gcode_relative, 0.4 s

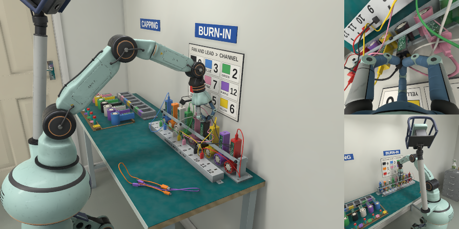R 604 -85 171, 17 -15 -97, 86 50 8, 7, tips 0 -12 133, 8 5 129, -9 9 134. Base. Camera -134 -1077 683, 45 81 -37, 87 -49 -1

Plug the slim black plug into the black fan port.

G91 G1 X1.4 Y2.8 Z0.3 A-7.6 B6.6 C-1.2 S0.5
